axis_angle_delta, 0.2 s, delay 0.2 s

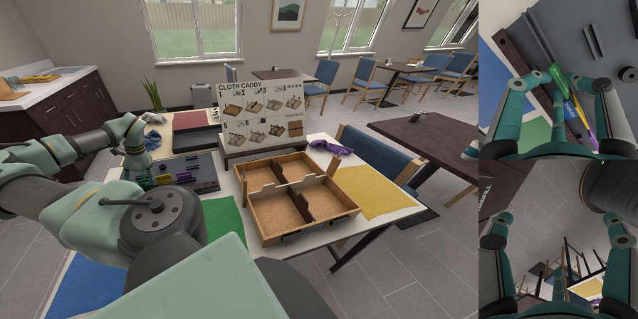R 334 -406 241, 0 0 -100, 0 100 0, 142, tips 0 -82 147, 71 41 147, -71 41 147. L -30 648 63, -20 6 -98, 27 96 0, 26, tips 0 21 147, 18 -10 147, -18 -10 147. Base. Head 58 40. Camera 66 73 545, 41 65 -64, 85 -53 0

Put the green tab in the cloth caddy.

right position: 0.0 0.0 0.0
left position: -0.1 0.1 -0.9; gripper: 2.6; thumb: 0.0 0.0 0.0; index: 0.0 0.0 0.0; middle: 0.0 0.0 0.0
base: 0.0 0.0 0.0
